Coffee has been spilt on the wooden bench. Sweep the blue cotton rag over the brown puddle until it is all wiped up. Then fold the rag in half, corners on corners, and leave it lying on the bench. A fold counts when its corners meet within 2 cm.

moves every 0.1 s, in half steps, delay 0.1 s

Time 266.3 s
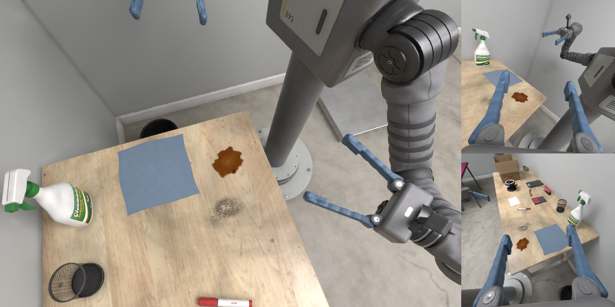C566 R466590368495551414401489499124e441612479 L544613296423507563561482577124e624666307

hold
R499506494501504498500
R498516486502510497500
R495534469506520495500
R492554453510530490500
R491572441512540487500
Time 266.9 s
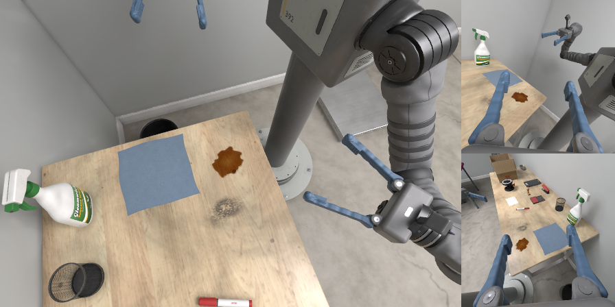C566 R466593365490553416401491506124e440611475 L544613296423507563561482577124e624666307

R490580436512544487500
R490584436512546487500
R490586439515546486500e486470406
R491586441515546486500e488452410
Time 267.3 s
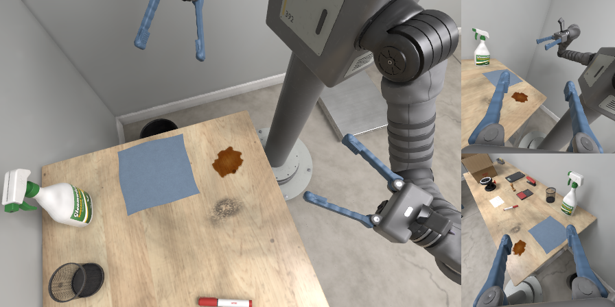C566 R464606355476560424404498529124e437609460 L544613296423507563561482577124e624666307

R491588444515546486500e492440413
R491590447513546485500e496430413
R493592448513546485500e502422412
R492592450513546485500e507424409
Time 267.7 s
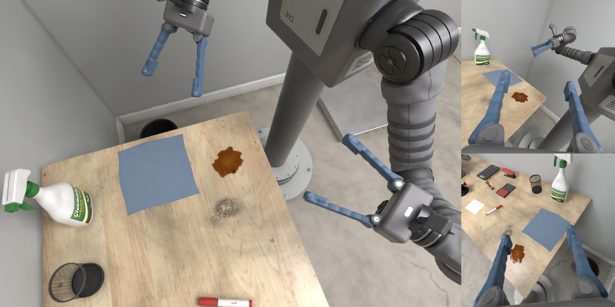C566 R462621345463568437415503553124e436598446 L544613296423507563561482577124e624666307

R491592454515546486500e516440403
R492594457515546486500e521462399
R493596458515546486500e525476400
R496596458513546485500e531482402
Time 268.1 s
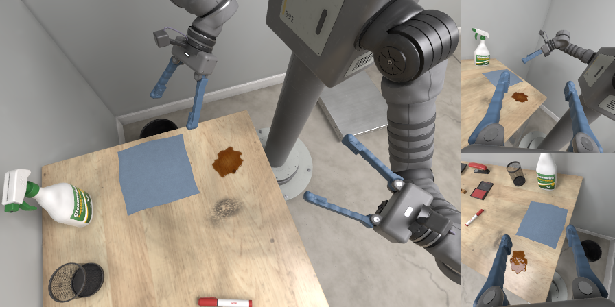C566 R461636337454576454433504574124e439590430 L544613296423507563561482577124e624666307

R495596459513546485500e535484404
R496598460513544485500e538490409
R497600463513544485500e542496412
R496598465511536488500e539504422
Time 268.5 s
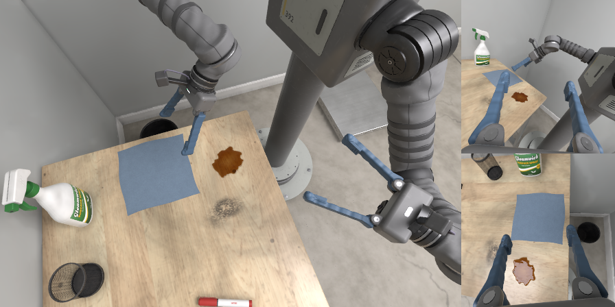C566 R460652331452583473455502589124e445588414 L544613296423507563561482577124e624666307

R496596468507526493500e537508435
R497582473504514495500e528508454
R498560482e518506471
R500536490e509502487
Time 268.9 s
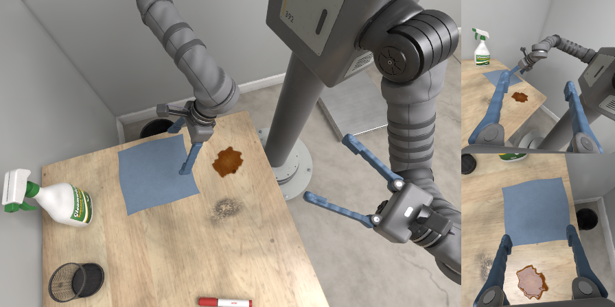C566 R459668325452586485468500595124e450589404 L544613296423507563561482577124e624666307

R501516496
hold
hold
R500500500
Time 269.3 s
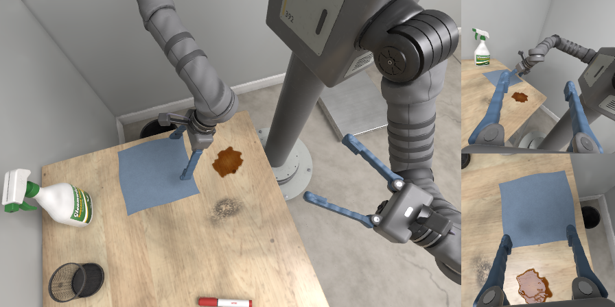C566 R459671324452587484469500595124e450589404 L544613296423507563561482577124e624666307

hold
R498504499
R496516499e502500497
R491532499e505500494
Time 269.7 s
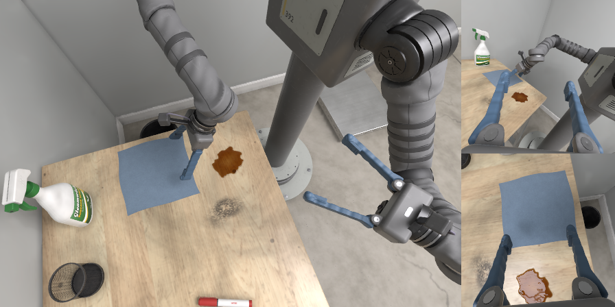C566 R459671324453587484469500595124e450590404 L544613296423507563561482577124e624666307

R491544499
R491548499
R493544500
R496536499
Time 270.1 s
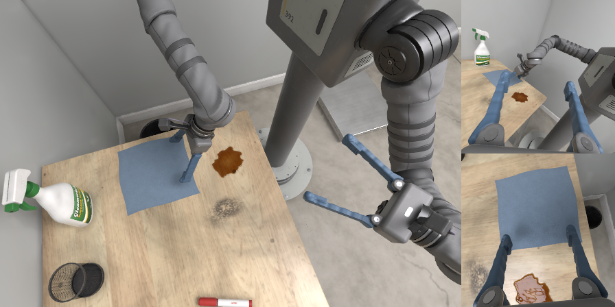C566 R458678324453587484469500595124e451592403 L544613296423507563561482577124e624666307

R500528500e504512495
R500522500e505502494
hold
R500506500
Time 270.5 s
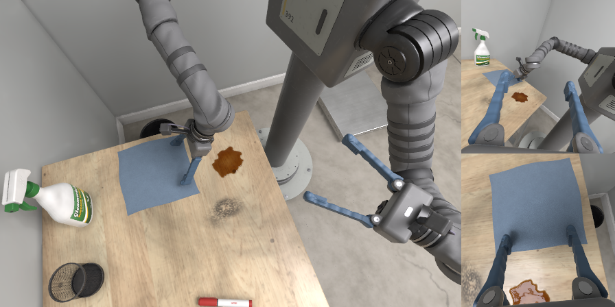C566 R457682324452587484469500595124e452593402 L544613296423507563561482577124e624666307

hold
hold
R508508503
R515508506
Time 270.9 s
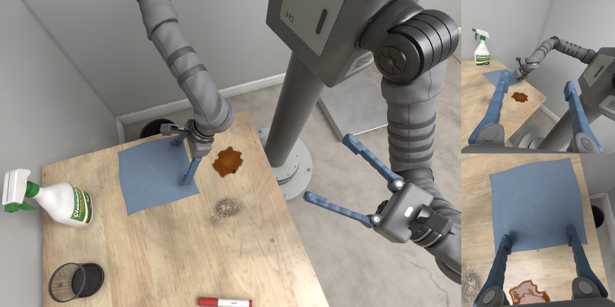C566 R458682324452586484469500595124e452593402 L544613296423507563561482577124e624666307

R535510513
R552510520501500498500
R566510525
R570510526
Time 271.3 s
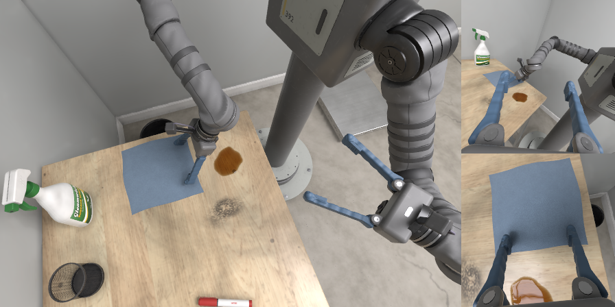C566 R463682326452586484468500595124e453592400 L544613296423507563561482577124e624666307

R572510527e516490477
R572510527e523482472
R572510527502502497500e523482472
R572510527
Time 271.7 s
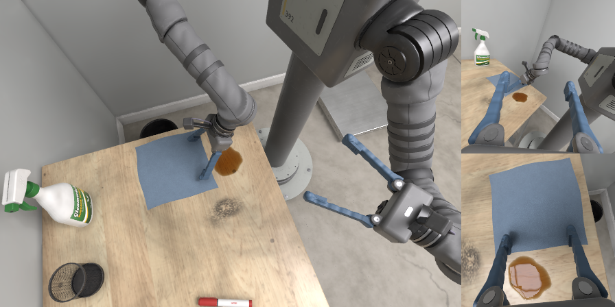C566 R474682329452586484468500595124e456590396 L544613296423507563561482577124e624666307

R572510527
R572510527
R571510529
R573510528
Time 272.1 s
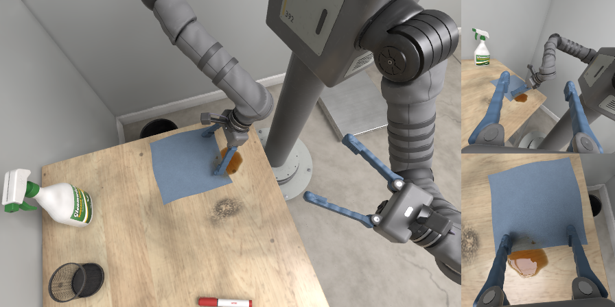C566 R485682333453587485469500595124e460589392 L544613296423507563561482577124e624666307

R573510528501502498500
R573510528
R572510527
R572510527
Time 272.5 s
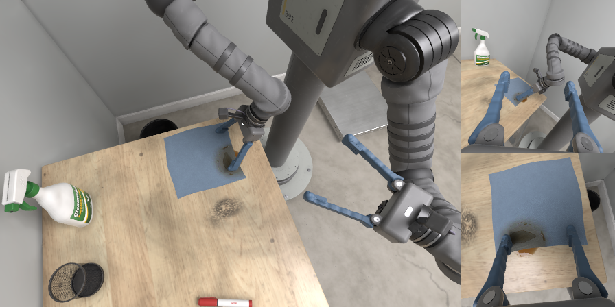C566 R496682337453587485470500595124e465589387 L544613296423507563561482577124e624666307

R573510528502498494500
R573510528503498492500
R572510527505500486500
R566510525506500482500
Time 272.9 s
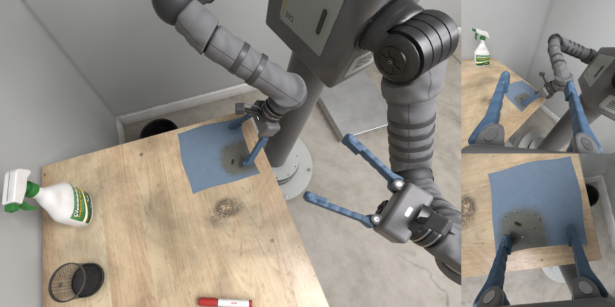C566 R507682341455588486470500595124e469591383 L544613296423507563561482577124e624666307

R549504518
R528496513503496490500
R509484509501490496500
R493474510500480497500
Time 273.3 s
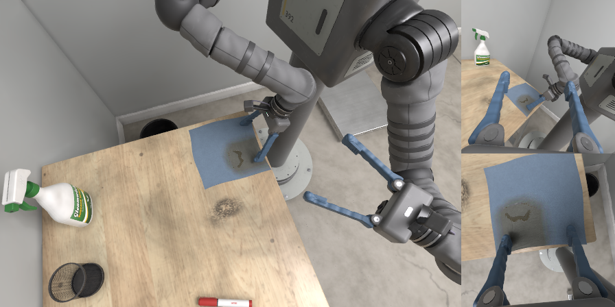C566 R515682344461591487469500595124e468592383 L544613296423507563561482577124e624666307

R483472510498468499500 L495504504498502499500
R476476510499460502500 L488510506492504497500
R476480510499454502500 L470526518483512493500
R475484511498452503500 L454544526474518488500
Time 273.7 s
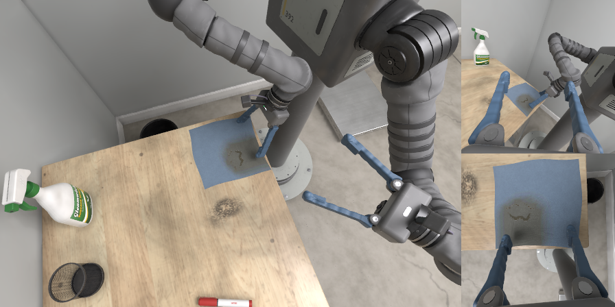C566 R512678345464591480453501588124e463587389 L543614296424509564562483577124e625665306

R473484513497450500500 L441558534467524484500
R473488513497450500500 L437564536463524483500
R473488513497450500500 L439568537461526482500
R473490513496452502500 L440570535461526482500e485452435
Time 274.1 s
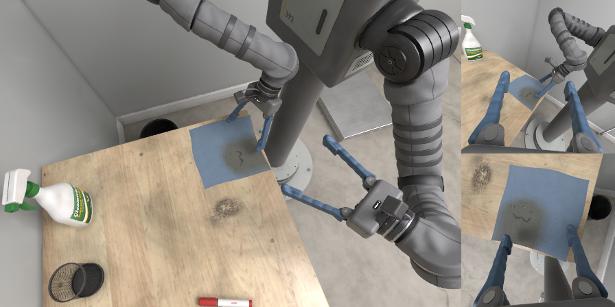C566 R508676347471591469430502571124e455583398 L534623302434527570571491570124e625658296

R473490513496452502500 L441574534461526482500
R472492514496452502500 L441574531461524482500
R472492514497450500500 L443576531461524482500
R472494514497450500500e459478581 L445578529461524482500
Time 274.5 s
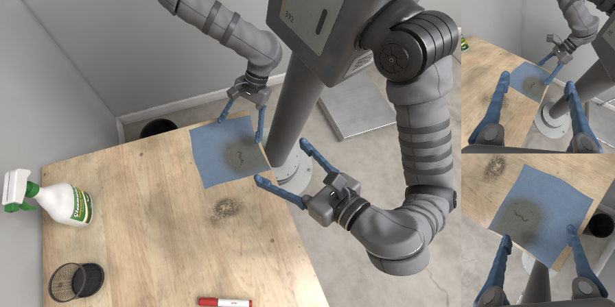C566 R504674349480590460413502549124e448580410 L524635308449549571580497560124e621649285

R472494514497450500500e460486587 L447580529461526482500
R474496516497450500500e463494589 L448580527461526482500
R474496516497452500500e466496591 L450582525461526482500
R471496516496452502500 L452582525461526482500
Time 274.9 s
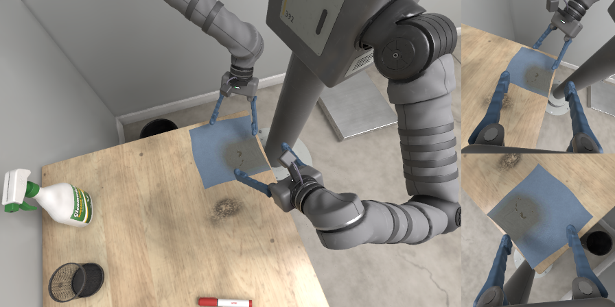C566 R499673352491589455403502522124e442578424 L515648313465568565588500547124e610642276

R472498514496452502500 L455584522462524485500e408486473
R473500517496450502500 L456586523463524486500e408494483
R474502516497450500500 L458586521469520488500e419506496
R474502516497452500500 L462584519477514491500
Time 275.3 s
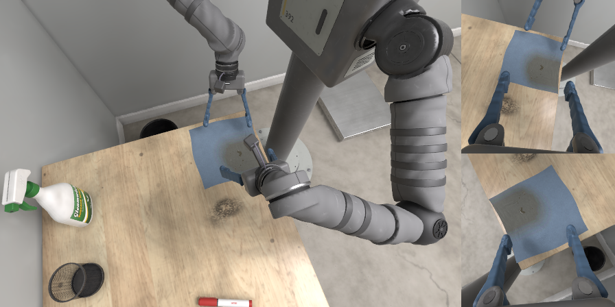C566 R495673355503588453400501494124e439574436 L507662317481583553594501533124e595640272

R479502512497460500500 L471566516486508495500
R483502510499470502500 L480548510
L489526505
hold
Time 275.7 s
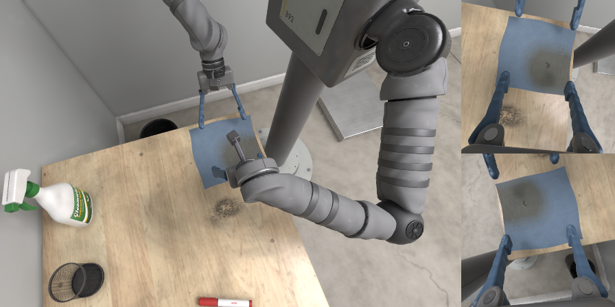C566 R491673357513587453404500473124e439570442 L503673319486587547596500529124e590642274

hold
hold
hold
L499508502
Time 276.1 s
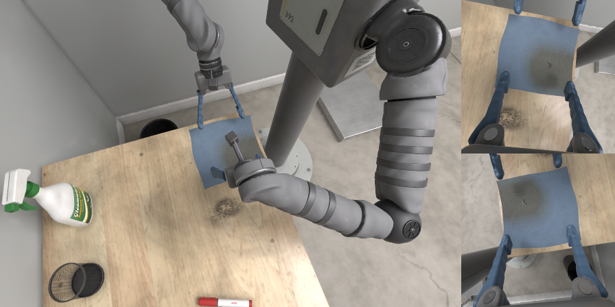C566 R491674357514588454404500471124e439570442 L502674319486587547596500529124e590643274

L499518502
L497536500
L497546500
L497546500
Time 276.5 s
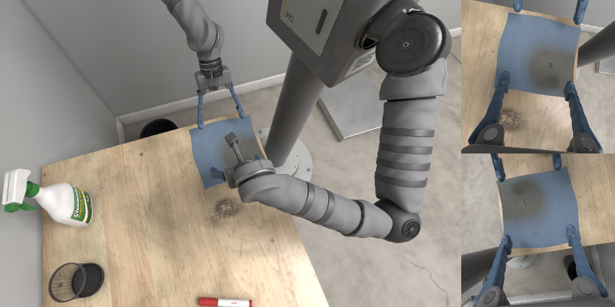C566 R491674357514588454404500471124e439570441 L502677319486587547596500529124e590644275

R501500498500500500497 L498538499
R502500494 L500524493
R505500484498500499488 L505514484e508504503
R506500467 L509508467
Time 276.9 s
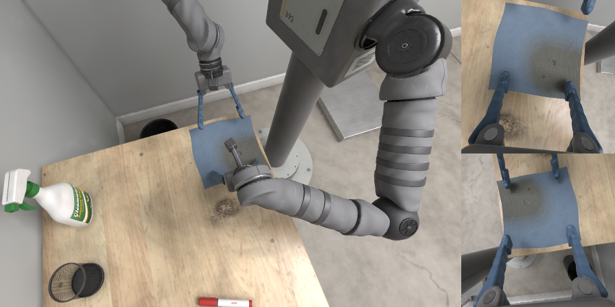C566 R491674356514588454404500471116e439570441 L502682319486587547596500529124e591645276

R511498451498498499491e510496453 L514508451498500499500
R513498441 L516508437
R516498437500498500491 L516508433
R514498436 L518508431
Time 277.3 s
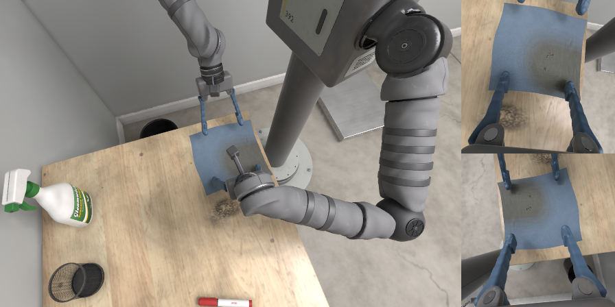C566 R493673349515587453405500470098e441569432 L504682312486587547596500529124e594643274

R514498436500500500492 L518508431
R514498436 L519508432
R514498436498500499491e520500445 L518508431
R514498436 L518508431
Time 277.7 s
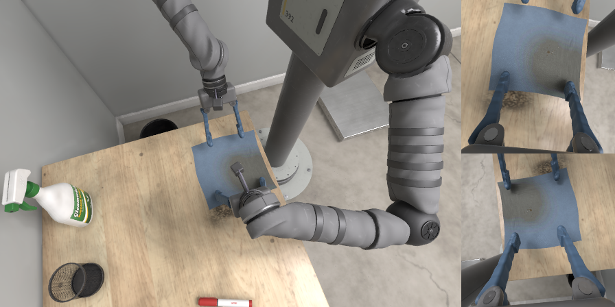C566 R495673338515587453405500470081e444570423 L506682301486587547596500529124e598638272

R514496436498500499491 L518508431500498500500e517486493
R514496436 L519508432
R515496435499500502491 L519508432
R515498435 L519510432
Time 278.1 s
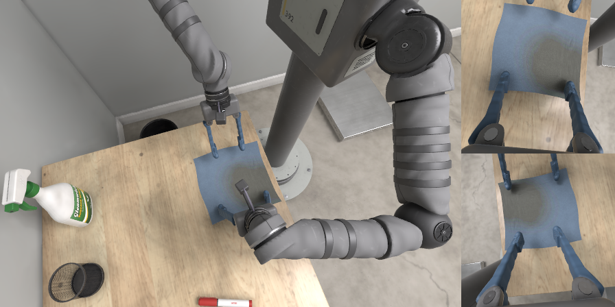C566 R497673328515587453405501470063e448570414 L509682291485587547596500529124e601635270

R514498436497498500491 L518510431
R516498437 L519510432498500499500
R514498436498500499492 L518510431
R515498435e528506454 L519510432
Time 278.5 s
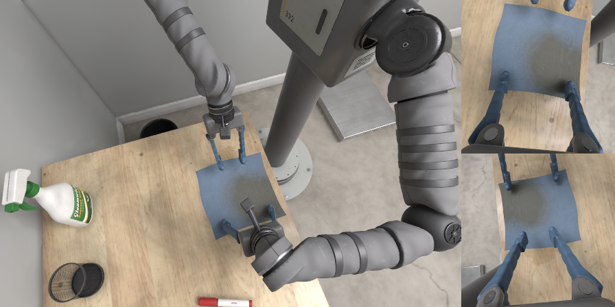C566 R500672317515587452405500469045e451572407 L511682280485587547596500530124e602632269

R514498436500500500491e530506455 L519510432
R514498436e529508457 L519510432
R513498441e525512462 L517508436
R511498454e520512472 L515506449
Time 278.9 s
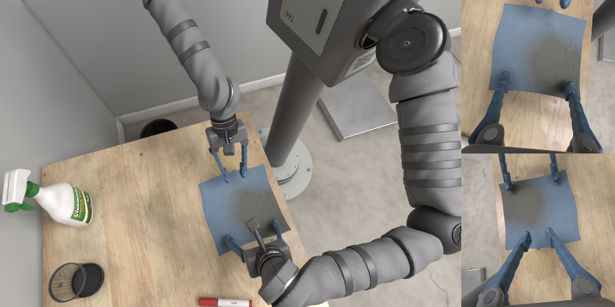C566 R502672307516587453405500469033e456573399 L514682270485587547595500530124e602629267

R507498470e513508482 L510500465498500499490
R503500485e506504492 L506490482498500499490
Re501500498 L503476492498500499490
L500466500498500499490
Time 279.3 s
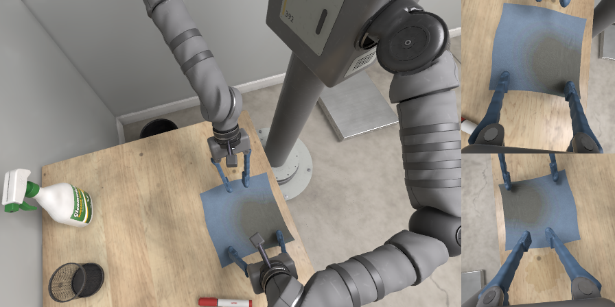C566 R503672302516587453405500469033e458574397 L515682264486587547595500530114e601627266

L499460504500498500460
L499462504500498500460
L498462503500498500460
L499468502500500500460
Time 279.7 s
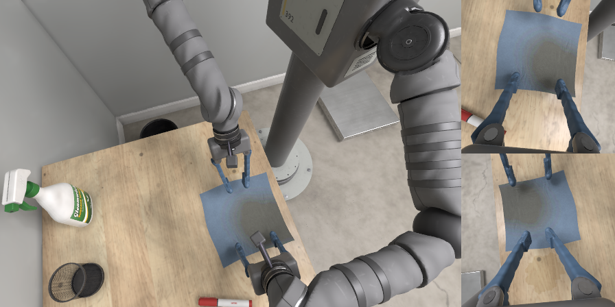C566 R503672302515587453405500469033e458574397 L515676265485588546595500531064e602624266

L499476502
hold
L499494502
hold
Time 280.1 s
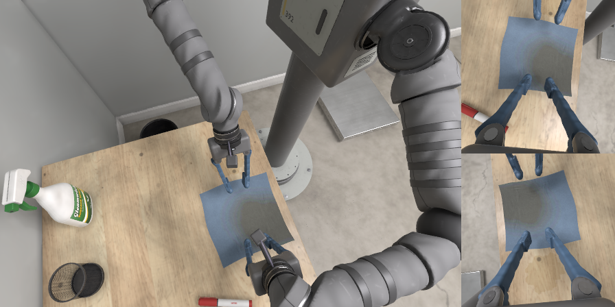C566 R503672302515587452405500469033e458574397 L515672265485588546595500531030e602623265

hold
L500500500
hold
R499508502498498499500 L500508500
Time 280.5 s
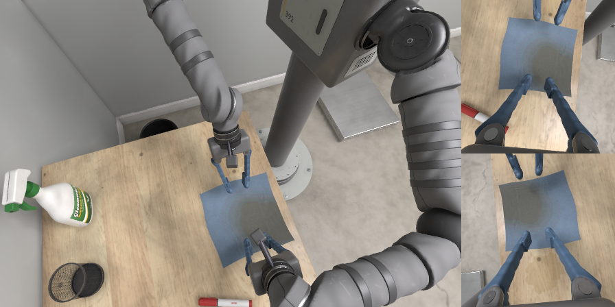C566 R503672302515587452405500469033e458574397 L515672265485587546595500530030e602623265

R496522502 L499522504502498501500e503518507
R494538505496496499500 L497538508503496502500
R493550507 L499550509504496501500
R495550506496498499500 L498550506
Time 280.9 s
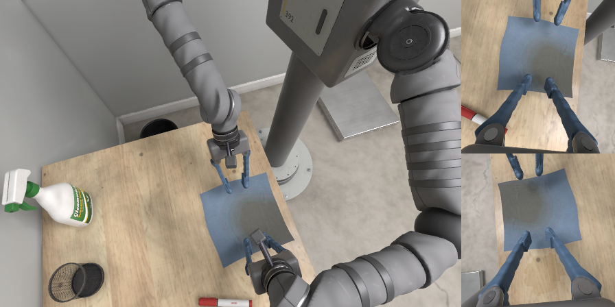C566 R502676302516586452405500468033e457578397 L515676266484587547595500532030e602626266

R496540505 L499542504502498501500
R499528502 L499528502
R500514500502500501500 L500514500497498500500
R500506500504500501490 L500506500497500498490
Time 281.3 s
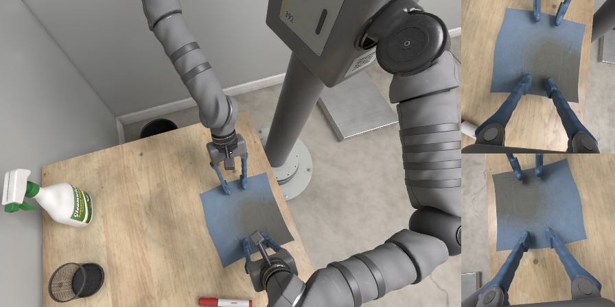C566 R502682303517585450406500467033e456582397 L515682267483586548595500533030e603629267

R500508500 L500508500497500498490
R500508500504500501490 L501508498497500498490
R500508503504500501490 L501508498496500499500
R502510501506500502490 L501510498494500498500
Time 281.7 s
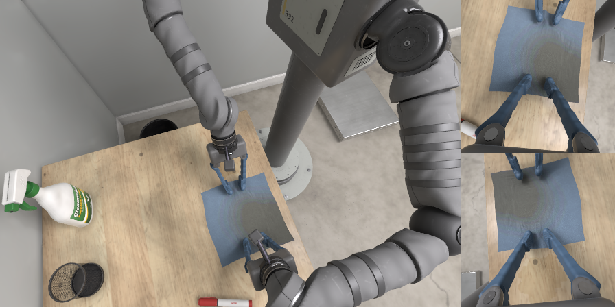C566 R502682303517586452406500467019e457582396 L515682266484587546594500533027e603628267

R502510501506500502491 L500510500495500496490
R500510500503500502494 L500510500497500498490
L500508500498500499494
R499502502502500501495 L500502500500500500495
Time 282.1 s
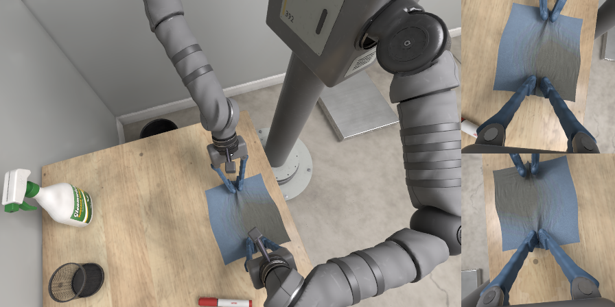C566 R502682303516587454406500467004e457581395 L515682266485589544594500533006e603628267

R499492502 L500492500500500500495
R500480500 L500480500
R500466500 L500466500
R500466500 L500466500
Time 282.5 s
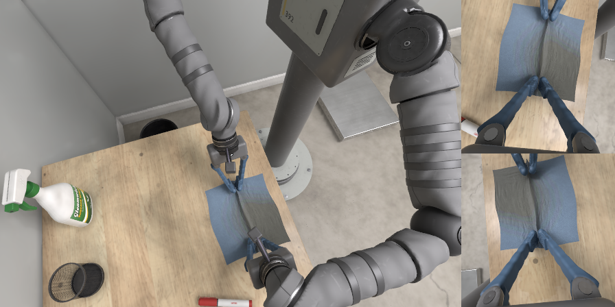C566 R502681303516588454406500467001e458579396 L515681266485589544594500533002e603627267

R500478500 L500476500
R502490501
hold
hold
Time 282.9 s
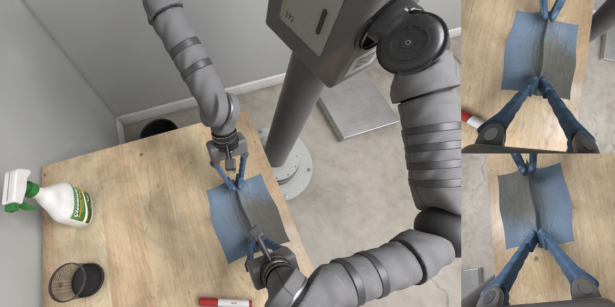C566 R502677303516588455405500467001e457578396 L515677266485589544594500533001e603626266

hold
hold
hold
hold
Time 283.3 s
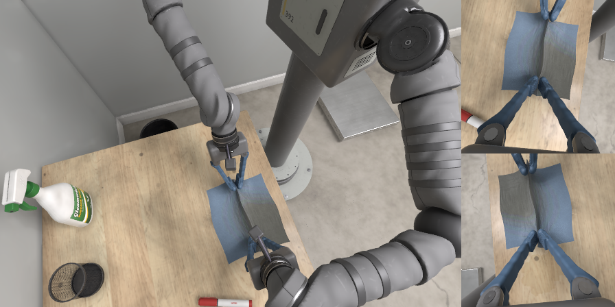C566 R502677303516588454405500467001e457578396 L515677266485589544594500533001e603626266

hold
hold
hold
hold
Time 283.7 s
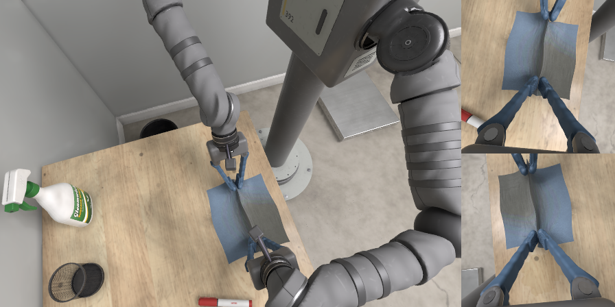C566 R502677303516588454405500467001e457578396 L515677266485589544594500533001e603626266

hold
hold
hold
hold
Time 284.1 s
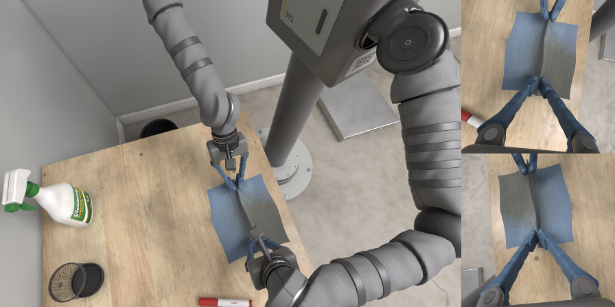C566 R502677303516588454405500467001e457578396 L515677266485589544594500533001e603626266

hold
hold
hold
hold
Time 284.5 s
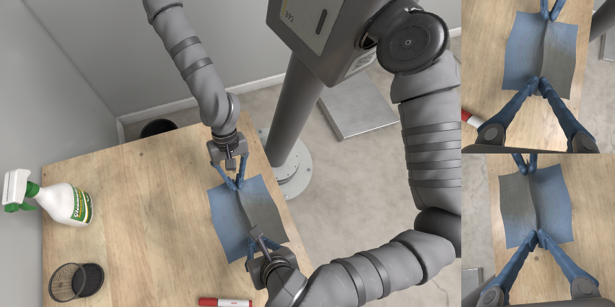C566 R502677303516588454406500467001e457578396 L515677266485589544594500533001e603626266

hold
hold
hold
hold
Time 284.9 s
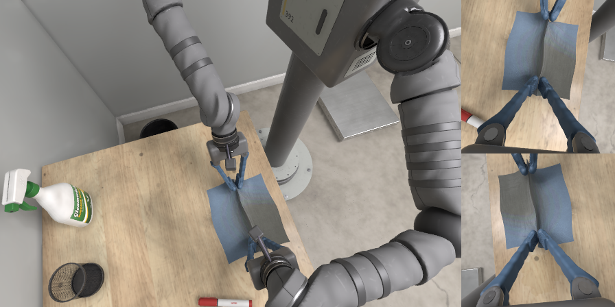C566 R502677303516588454406500467001e457578396 L515677266485589544594500533001e603626266

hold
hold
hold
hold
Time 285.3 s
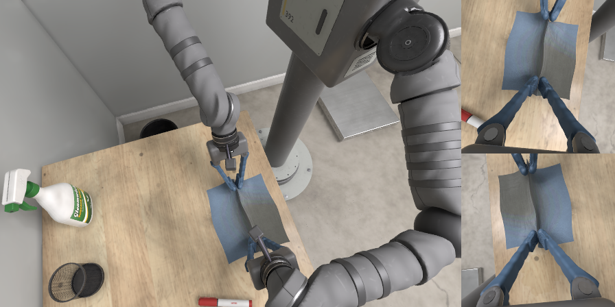C566 R502677303516588454406500467001e457578396 L515677266485589544594500533001e603626266

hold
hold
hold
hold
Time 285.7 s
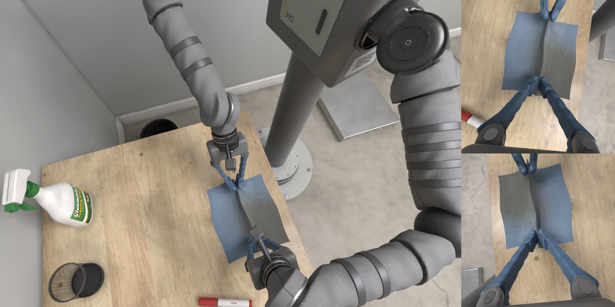C566 R502677303516588454406500467001e457578396 L515677266485589544594500533001e603626266

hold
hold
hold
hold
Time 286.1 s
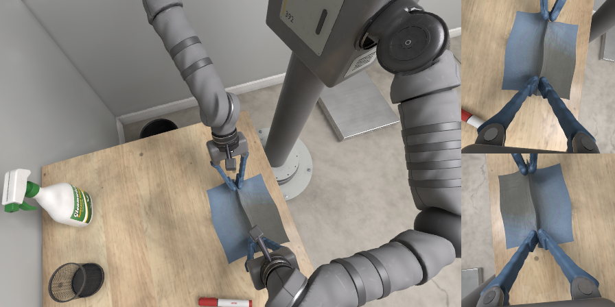C566 R502677303516588454406500467001e457578396 L515677266485589544594500533001e603626266

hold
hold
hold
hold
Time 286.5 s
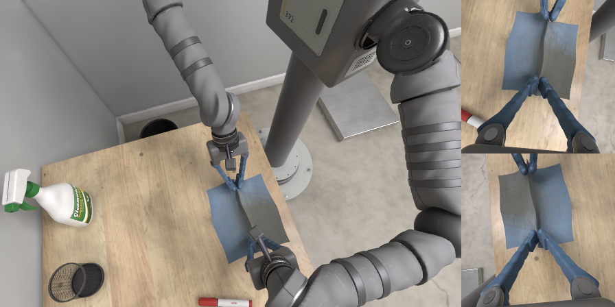C566 R502677303516588454405500467001e457578396 L515677266485589544594500533001e603626266

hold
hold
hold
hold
